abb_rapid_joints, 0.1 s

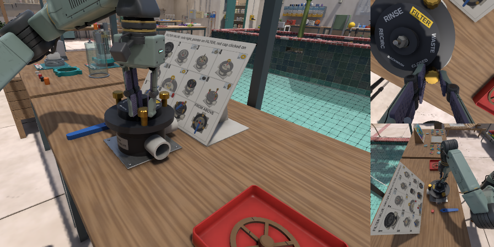R joints -52 110 61 111 60 107 76, 604 -62 144, 0 0 -100, 57 -82 0, 25. Torso joints 569. Camera 395 -466 331, 56 69 -45, 79 -62 3
MoveAbsJ [-52.0,110.0,61.3,111.2,59.7,107.3,76.3], vmax, fine, tool0;
g_MoveTo 25.2;
Set_torso [568.5];

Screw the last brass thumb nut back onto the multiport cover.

MoveAbsJ [-51.6,109.5,61.0,111.0,60.1,107.9,103.5], vmax, fine, tool0;
g_MoveTo 19.7;
